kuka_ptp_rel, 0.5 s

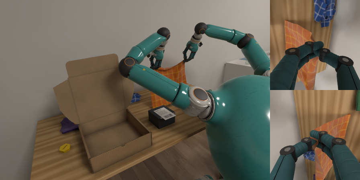R joints 149 55 -74 92 97 -94 -119, 555 -39 1096, 46 9 -88, -87 -16 -47, 0, tips 0 -4 145, 12 -2 146, -12 4 147. L joints 152 85 -78 111 -80 101 69, 504 241 1094, 47 8 -88, 87 15 48, 0, tips 0 4 142, 12 8 141, -12 -1 145. Torso joints 324. Base. Camera -398 628 1362, 89 -25 -39, -30 -95 -9

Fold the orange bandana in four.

R: PTP_REL {A1 5.04, A2 2.57, A3 3.25, A4 3.61, A5 5.38, A6 -5.60, A7 3.40}
L: PTP_REL {A1 6.59, A2 -0.57, A3 3.47, A4 0.94, A5 6.81, A6 7.30, A7 4.05}
